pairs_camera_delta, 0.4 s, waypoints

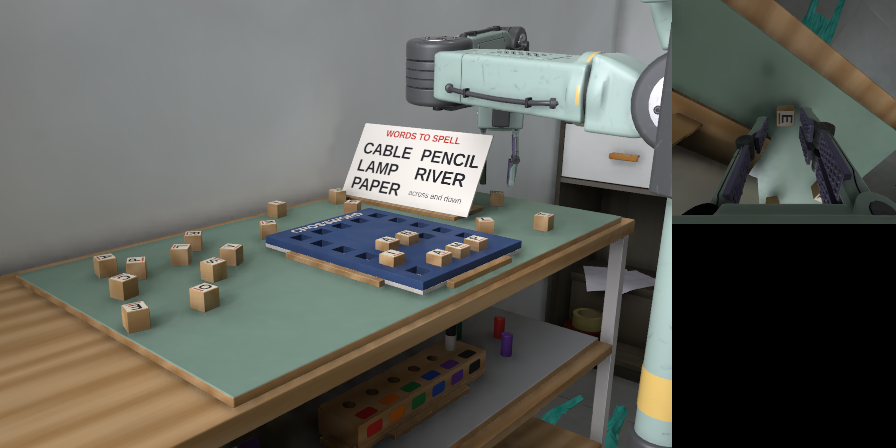R 315 -96 1333, 1 96 26, 98 4 -19, 40. Base. Camera 335, -1 -96 -27

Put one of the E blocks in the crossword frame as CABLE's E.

position x=+1 y=+20 z=+6 rotation rx=+0.1 ry=+0.0 rz=+0.1 | base forward=+0 left=+0 turn_left=+0.0
